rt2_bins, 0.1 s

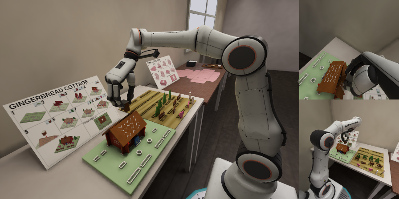R 583 91 195, 0 2 -100, 14 99 2, 22, tips 21 46 176, 33 89 177, 9 89 178, -15 60 80, -31 59 72. Base. Camera 177 470 482, 51 -73 -46, -83 -56 -5

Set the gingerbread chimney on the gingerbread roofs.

0 125 136 127 128 128 136 241 128 128 128 128 128 128 128 128 128 128 128 128 128 128 128 128 128 128
